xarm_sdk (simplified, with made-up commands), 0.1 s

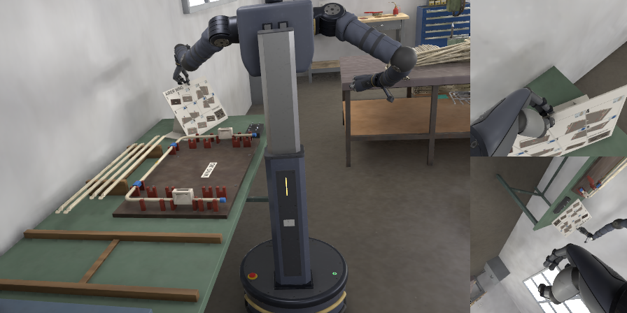R 376 -393 1057, 100 -4 0, 4 94 -35, 34, tips 15 22 124, 24 71 126, 6 72 125, -10 40 66, -22 40 59. L 667 540 1067, 18 -41 -90, -33 -88 33, 0, tips 15 -43 123, 22 -54 125, 5 -55 124, -10 -43 56, -22 -42 51. Base. Camera -1728 -17 1562, 92 13 -37, 9 -99 -11
right.set_servo_cartesian([376.0, -393.0, 1057.2, -90.2, 69.6, -92.4])
right.set_gripper_position(302)
right.move_thumb(14.8, 22.4, 124.4)
right.move_index(24.1, 71.2, 125.6)
right.move_middle(6.3, 71.8, 125.3)
right.move_ring(-9.9, 40.0, 66.3)
right.move_little(-21.7, 39.6, 59.1)
left.set_servo_cartesian([666.9, 540.4, 1066.7, 159.6, -17.3, -14.3])
left.set_gripper_position(0)
left.move_thumb(14.5, -42.7, 123.1)
left.move_index(22.4, -53.9, 125.3)
left.move_middle(4.6, -54.7, 124.1)
left.move_ring(-10.4, -43.2, 56.0)
left.move_little(-22.0, -41.9, 50.6)
base.move(0.0, 0.0, 0.0)

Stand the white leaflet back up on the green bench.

right.set_servo_cartesian([376.2, -393.3, 1057.1, -90.2, 69.6, -92.4])
right.set_gripper_position(305)
right.move_thumb(14.9, 22.4, 124.4)
right.move_middle(6.3, 72.1, 125.1)
right.move_little(-21.6, 39.6, 59.2)
left.set_servo_cartesian([670.3, 548.8, 1058.5, 158.5, -16.6, -13.9])
left.move_thumb(22.8, -75.3, 104.5)
left.move_index(19.2, -33.8, 115.3)
left.move_middle(5.1, -40.4, 116.0)
left.move_ring(-10.7, -42.7, 55.6)
left.move_little(-21.6, -41.9, 50.5)
base.move(0.2, 0.0, 0.0)
